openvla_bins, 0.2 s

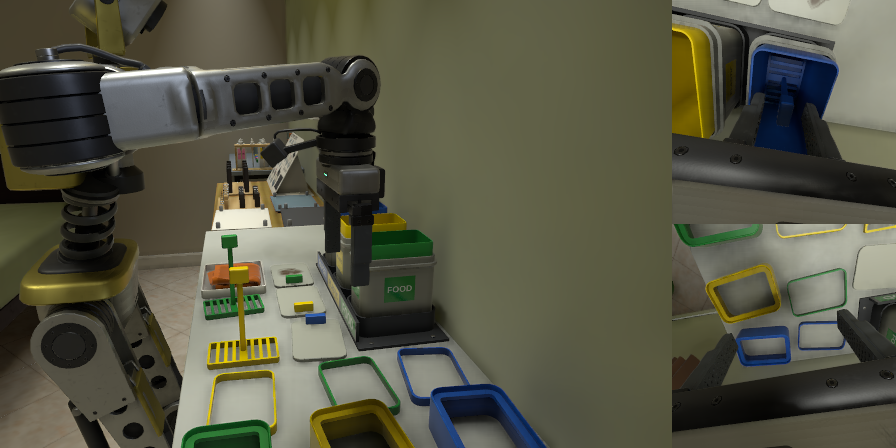R 11 42 602, 0 96 27, -26 -26 93, 110. L 38 -59 1160, -6 96 26, -17 -27 95, 42. Base. Camera 457, 0 -96 -27

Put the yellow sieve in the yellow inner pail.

128 128 128 128 128 128 255 108 116 112 129 152 130 97 128 128 128
